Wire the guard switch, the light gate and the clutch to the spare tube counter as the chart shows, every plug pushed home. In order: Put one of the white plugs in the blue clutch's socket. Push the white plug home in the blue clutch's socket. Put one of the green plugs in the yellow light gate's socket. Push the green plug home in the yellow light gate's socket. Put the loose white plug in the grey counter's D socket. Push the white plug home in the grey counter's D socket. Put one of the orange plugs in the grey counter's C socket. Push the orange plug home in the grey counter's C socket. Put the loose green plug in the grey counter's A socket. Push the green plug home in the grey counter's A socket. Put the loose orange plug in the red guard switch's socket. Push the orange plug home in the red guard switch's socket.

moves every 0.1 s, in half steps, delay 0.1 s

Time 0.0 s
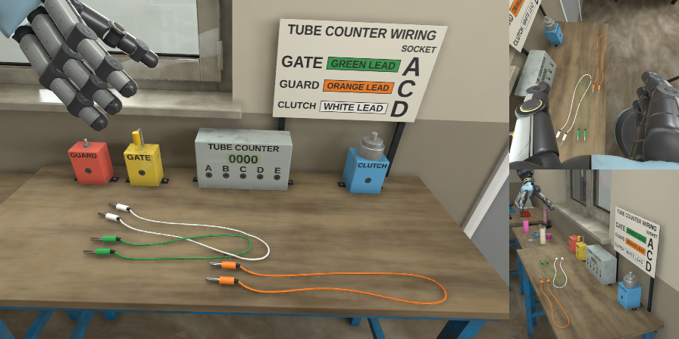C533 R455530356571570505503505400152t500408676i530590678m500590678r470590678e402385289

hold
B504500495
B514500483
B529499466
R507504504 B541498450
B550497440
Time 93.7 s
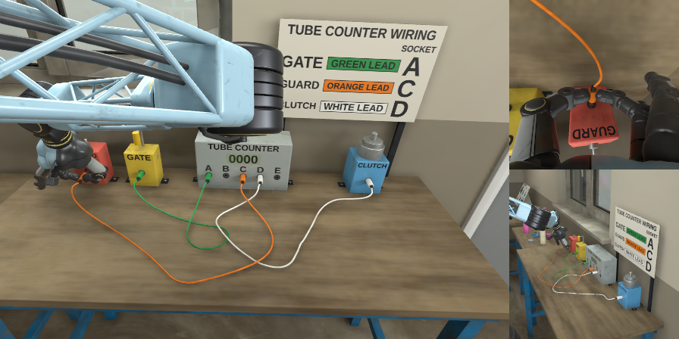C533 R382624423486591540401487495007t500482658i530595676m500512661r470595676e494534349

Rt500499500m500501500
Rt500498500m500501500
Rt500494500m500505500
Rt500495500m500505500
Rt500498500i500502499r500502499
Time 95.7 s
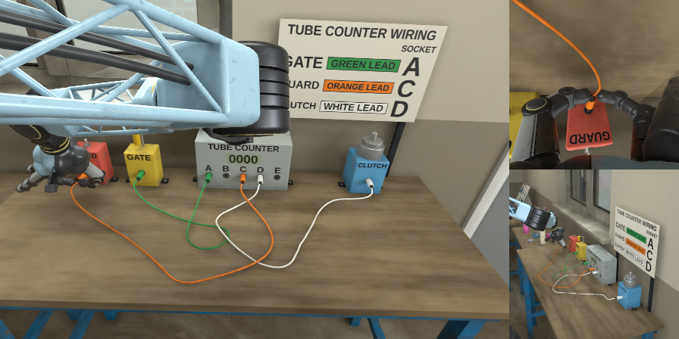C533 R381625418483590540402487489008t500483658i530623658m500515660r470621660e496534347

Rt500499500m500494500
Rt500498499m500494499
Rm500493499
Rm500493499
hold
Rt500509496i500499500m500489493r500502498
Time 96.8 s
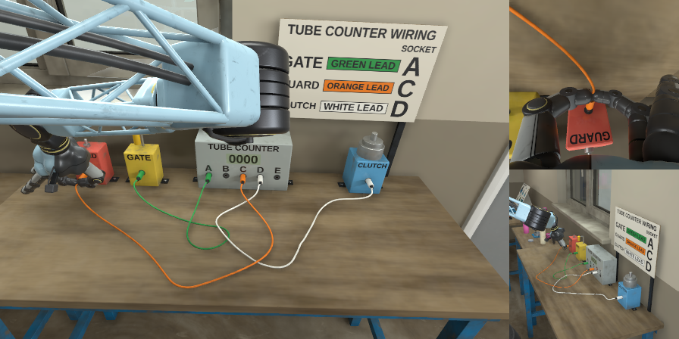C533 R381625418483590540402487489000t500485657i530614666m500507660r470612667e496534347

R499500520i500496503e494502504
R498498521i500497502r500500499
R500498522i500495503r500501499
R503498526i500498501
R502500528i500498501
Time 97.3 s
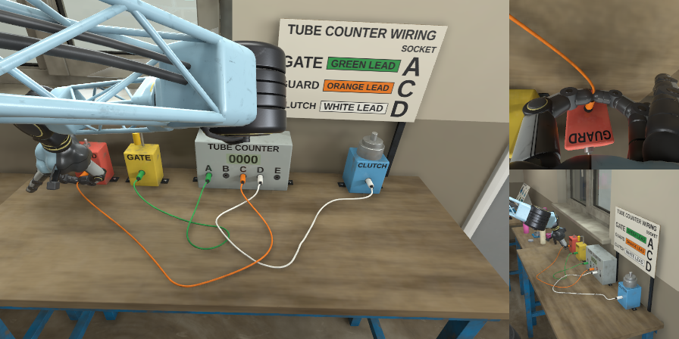C533 R381625421483590540402487489000t500486657i530607671m500507660r470604673e495534348

R500500527i500497502
R499500524
hold
hold
R501498516t500517490i500501499r500506496
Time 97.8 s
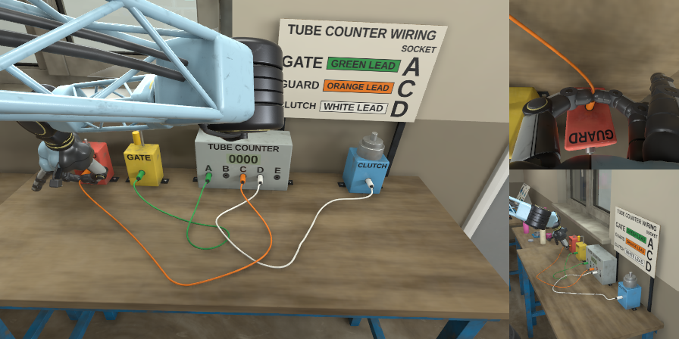C533 R381625423483590540401487489000t500486656i530603673m500507659r470603673e494533349

R501498507t500508496i500506496m500484489r500510494
R501498498t500490503i500515489m500509502r500516488e504504495
R502498492t500478506i500517487m500529506r500512492
R500496487t500477506i500515488m500533506r500513489
R499486484t500481504m500526504r500509492
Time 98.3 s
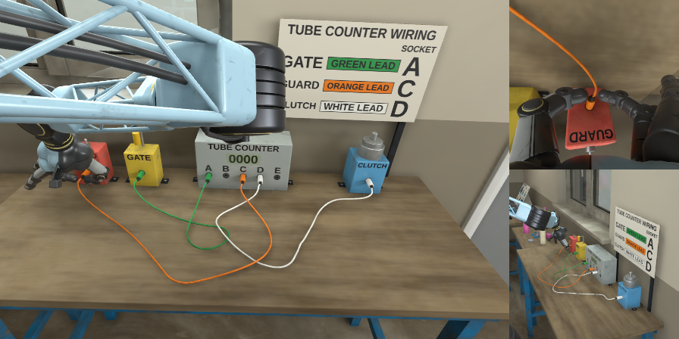C533 R382625422483590540401487489027t500473661i530618662m500524664r470617664e495534348

R501464476i500505496m500510501
R501440467t500495501m500501500r500503498e520472496
R499422455e525466494
R498416445e525464494
R499412437e525460494
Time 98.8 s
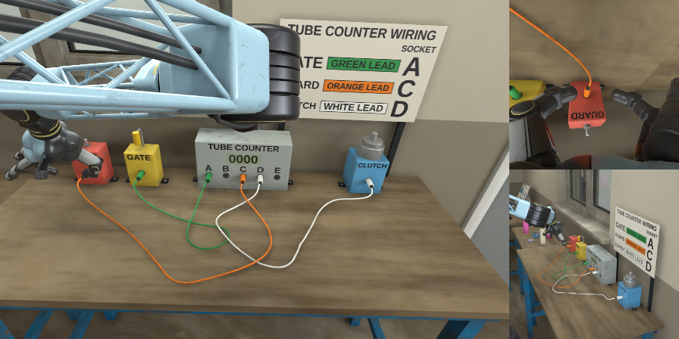C533 R381612414483590540402487489056t500459664i530625657m500539666r470625656e499529347

R498412430e525458494
R500410427e522456495
R499414428e520458496
R499430442e513462500
R499448457e508470502
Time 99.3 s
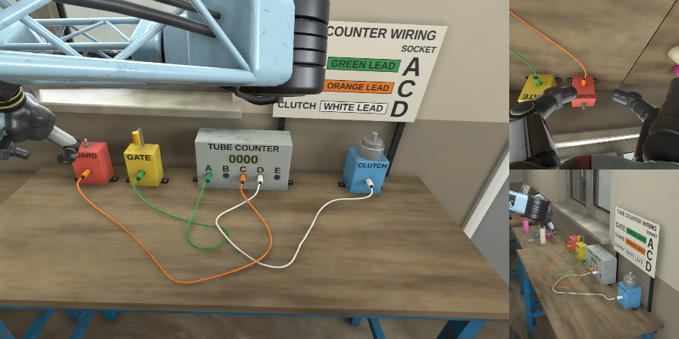C533 R381590396483590541402486489056t500459664i530625657m500539666r470625657e506519345

R498472477e504486502
R500490491
hold
R500500500
hold
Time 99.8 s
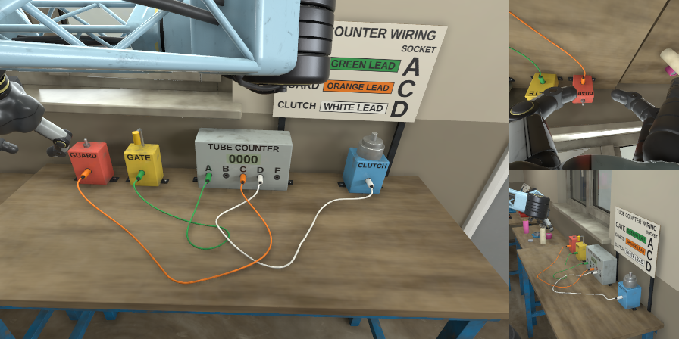C533 R381585392483590540402487489056t500459664i530625657m500539666r470625657e507515345

hold
hold
hold
hold
hold
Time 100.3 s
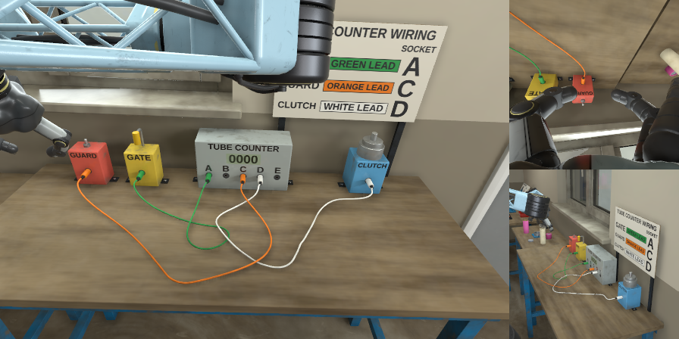C533 R381585392483590540402487489056t500459664i530625657m500539666r470625657e507515345

hold
hold
hold
hold
hold
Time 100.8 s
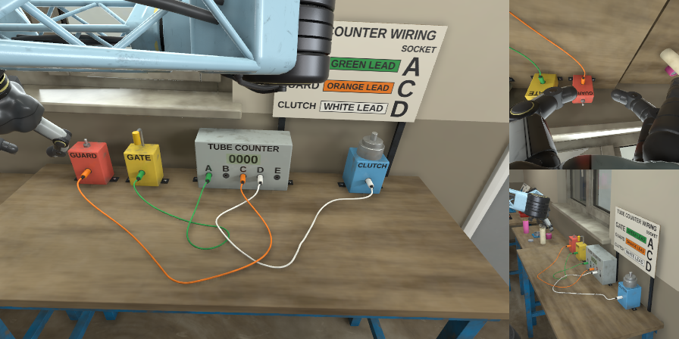C533 R381585392483590540402487489056t500459664i530625657m500539666r470625657e507515345

done
